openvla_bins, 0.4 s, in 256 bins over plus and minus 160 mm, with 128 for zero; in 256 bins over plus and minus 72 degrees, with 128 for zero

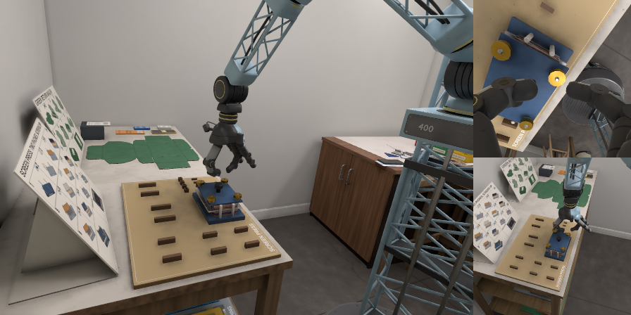R -46 52 966, -10 94 32, 66 -18 73, 33, tips 0 -29 157, 30 124 157, 0 27 160, -30 125 157. Camera 472, 9 -94 -32

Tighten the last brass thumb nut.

132 136 132 128 128 128 56 128 128 128 128 128 128 128 128 128 128 128 128
